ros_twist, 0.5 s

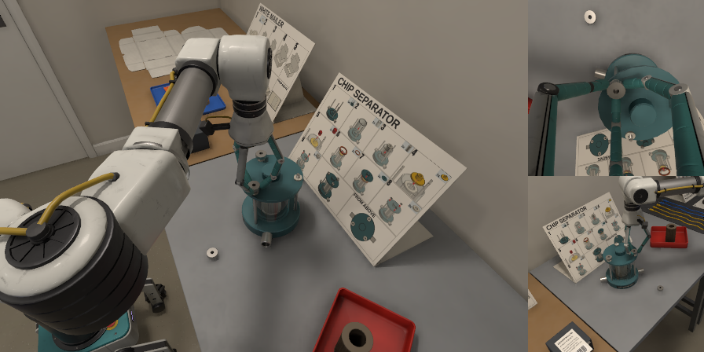R 596 -205 173, 0 0 -100, 73 68 0, 22, tips 0 -17 198, 16 9 198, -14 9 198. Base. Camera 421 -658 705, 28 64 -72, 91 -41 -1

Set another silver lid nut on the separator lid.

twist: {linear: {x: -0.001, y: -0.001, z: -0.001}, angular: {x: 0.00, y: 0.00, z: -2.24}}
gripper: {position: 0.007}
thumb: {thumb_x: 0.000, thumb_y: 0.000, thumb_z: 0.000}
index: {index_x: 0.000, index_y: 0.000, index_z: 0.000}
middle: {middle_x: 0.000, middle_y: 0.000, middle_z: 0.000}
cmd_vel: {linear: {x: 0.000, y: 0.000}, angular: {z: 0.000}}
